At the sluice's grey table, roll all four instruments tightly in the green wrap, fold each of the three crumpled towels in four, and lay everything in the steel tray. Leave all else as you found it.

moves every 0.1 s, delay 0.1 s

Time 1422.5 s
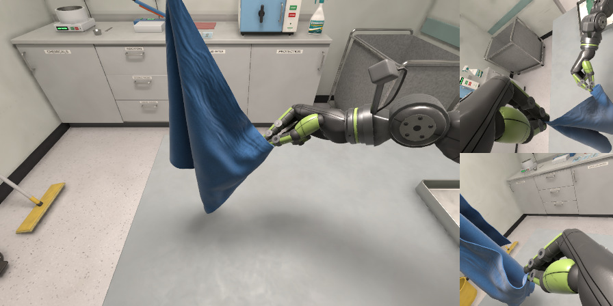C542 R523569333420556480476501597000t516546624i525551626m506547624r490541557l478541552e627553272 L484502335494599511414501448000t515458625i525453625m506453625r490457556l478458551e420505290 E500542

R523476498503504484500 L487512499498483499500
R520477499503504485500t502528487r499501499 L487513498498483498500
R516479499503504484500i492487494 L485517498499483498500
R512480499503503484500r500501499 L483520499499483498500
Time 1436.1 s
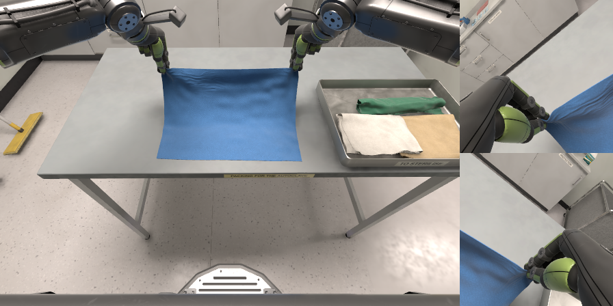C555 R548592385499600501499499600000t518548624i525554627m506545623r490543556l478542551e601539302 L456592385500600500501500400000t516457624i525452625m506455625r490457556l478458551e405540303 E500555

hold
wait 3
R501498499
hold
hold
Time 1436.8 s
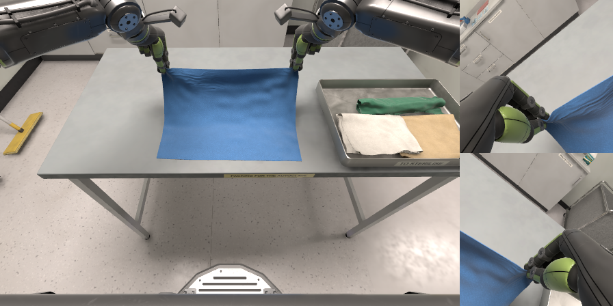C555 R548592385499600501499499600000t518548624i525554627m506545623r490543556l478542551e601539302 L456592385500600501501501400000t516457624i525452625m506455625r490457556l478458551e405540303 E500555

hold
R500500496 L500499497
R500501493501499499500 L500500494501501500500
R501502489502498499500 L500502489502502500500e493498495
R500503484502498500500 L500503484503502500500
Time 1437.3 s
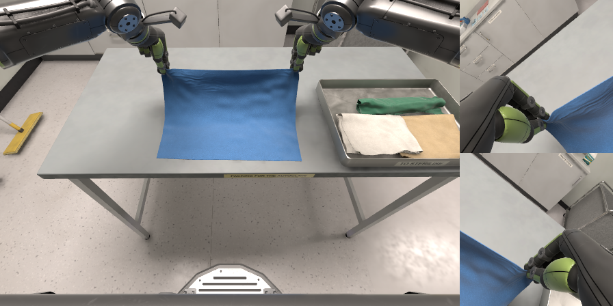C555 R548592383500600501499499600000t518548624i525554627m506545623r490543556l478542551e602539301 L456592384500600501500501400000t516457624i525452625m506455625r490457556l478458551e404540302 E500555

R500504480503497500500 L500503481503503500500
R500505478504497500500 L499505479503504500500
R500506477504496500500 L499506478504504500500
R500507477504496500500 L500506479504504500500
